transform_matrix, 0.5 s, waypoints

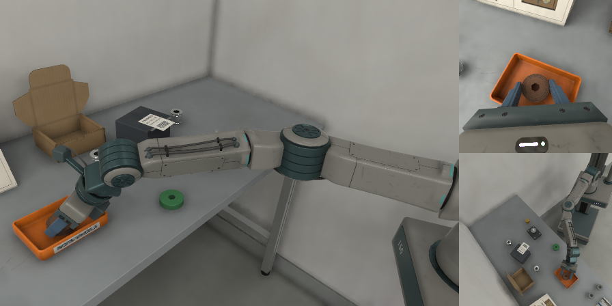R 885 110 22, 61 5 -79, 7 -100 -1, 57. Camera 484 561 575, 13 -83 -54, -97 -23 12
matrix: 0.788 0.068 0.612 0.885 0.050 -0.998 0.047 0.110 0.614 -0.006 -0.789 0.022; gripper: 0.057

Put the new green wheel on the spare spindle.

matrix: 0.789 0.069 0.611 0.886 0.051 -0.998 0.047 0.110 0.613 -0.006 -0.790 0.030; gripper: 0.068
